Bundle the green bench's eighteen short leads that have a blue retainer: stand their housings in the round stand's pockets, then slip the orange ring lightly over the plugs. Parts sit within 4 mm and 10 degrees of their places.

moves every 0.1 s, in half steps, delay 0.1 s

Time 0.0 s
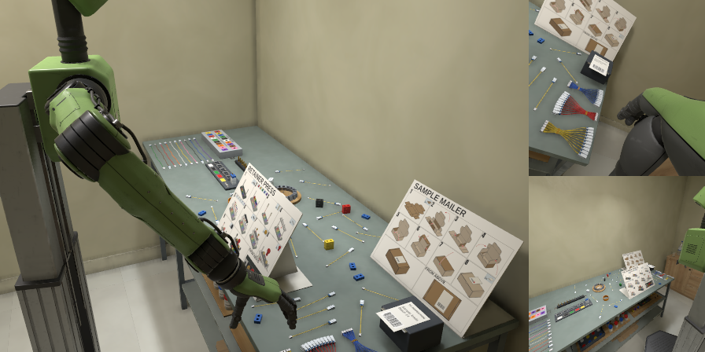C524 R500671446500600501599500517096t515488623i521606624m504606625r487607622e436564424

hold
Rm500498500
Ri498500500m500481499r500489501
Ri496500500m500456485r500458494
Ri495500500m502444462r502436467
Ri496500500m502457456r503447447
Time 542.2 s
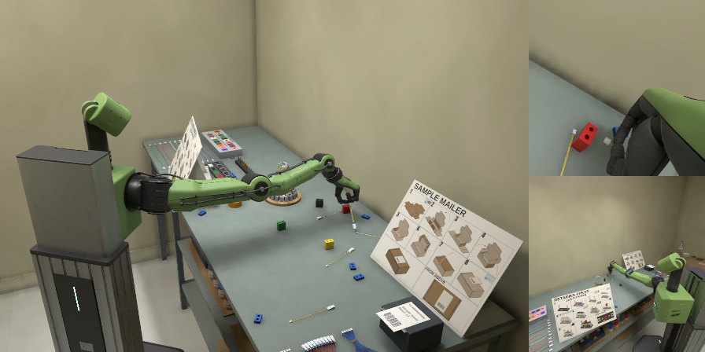C524 R582712660504600496597497524000t518539606i519551608m507544571r490540563e494674618

R506464469468474483500
R505484466463472480500
R502494467459470480500
R497492469457470479500
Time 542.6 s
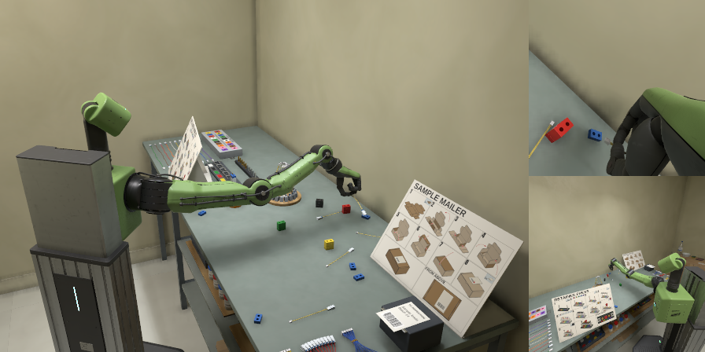C524 R584703654519596478590492542000t518539606i519551608m507544571r490540563e495678614

R495488472457470479500
R493488476457470479500
R491486479457470479500
R487482482457470479500
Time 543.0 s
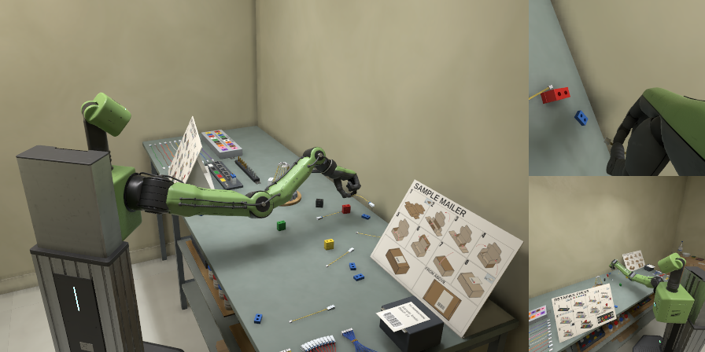C524 R584701648538583459579494561000t518539606i519551608m507544571r490540563e495687606

R483480486457470479500
R481480489458470477500
R479478493458470477500
R477476496458472477500
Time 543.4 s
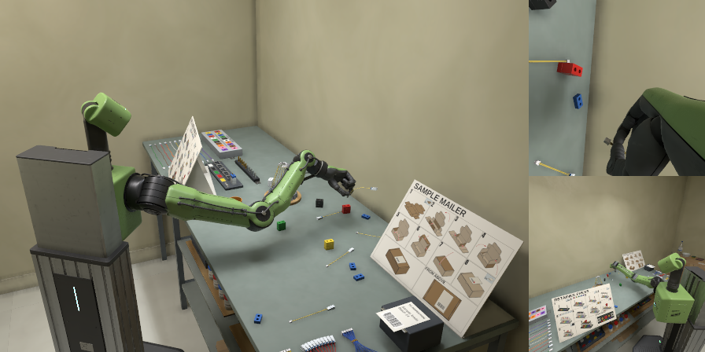C524 R582696644561559447563505578000t518539606i519551608m507544571r490540563e496693597

R475474500460472478500
R473474503461472476500
R470474509459470475500
R467472510459470475500
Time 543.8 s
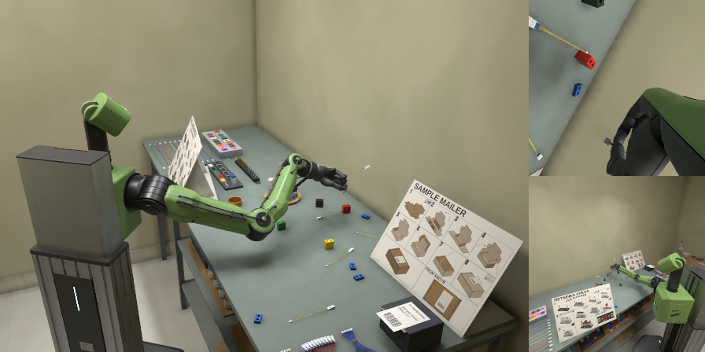C524 R577689643582527450545523586000t518539606i519551608m507544571r490540563e496695587

R466472513460470473500
R463474518463470473500
R461474522463470473500
R458474523463470473500
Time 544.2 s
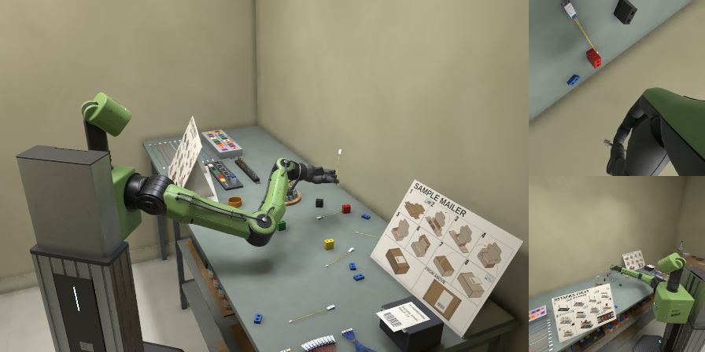C524 R570682647594496467532541585000t517539606i519551608m507544571r490540563e498692577

R456476526463470473500
R454478530463470473500
R455482532460470473500
R453486536460470473500
